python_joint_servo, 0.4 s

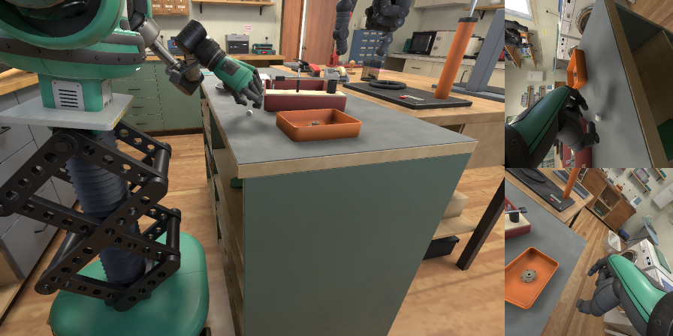R joints 122 79 -96 117 79 -74 41, 502 -307 1045, -1 1 -100, 100 -1 -1, 35, tips 15 12 124, 15 81 126, 6 43 74, -10 40 66, -21 39 60. L joints 46 23 -68 134 2 -94 4, 395 -25 885, 53 31 -79, -51 86 1, 14, tips 18 -27 106, 17 -68 108, 7 -44 74, -10 -40 66, -21 -39 59. Torso joints 215. Base. Camera 233 -687 1057, 21 86 -47, 97 -24 1
right.servo_j([2.137, 1.376, -1.675, 2.043, 1.378, -1.300, 0.711])
right.gripper.move(0.035)
right.move_thumb(0.015, 0.012, 0.124)
right.move_index(0.015, 0.081, 0.126)
right.move_middle(0.006, 0.043, 0.074)
right.move_ring(-0.010, 0.040, 0.066)
right.move_little(-0.021, 0.039, 0.060)
left.servo_j([0.801, 0.396, -1.186, 2.339, 0.043, -1.641, 0.073])
left.gripper.move(0.014)
left.move_thumb(0.018, -0.027, 0.106)
left.move_index(0.017, -0.068, 0.108)
left.move_middle(0.007, -0.044, 0.074)
left.move_ring(-0.010, -0.040, 0.066)
left.move_little(-0.021, -0.039, 0.059)
torso.move(0.215)
base.move(0.000, 0.000, 0.000)

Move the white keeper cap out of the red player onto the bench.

right.servo_j([2.138, 1.377, -1.674, 2.045, 1.379, -1.300, 0.711])
right.move_thumb(0.015, 0.013, 0.124)
right.move_index(0.015, 0.082, 0.126)
right.move_little(-0.022, 0.040, 0.059)
left.servo_j([0.763, 0.131, -1.210, 2.149, -0.270, -2.004, 0.281])
left.move_little(-0.021, -0.039, 0.060)
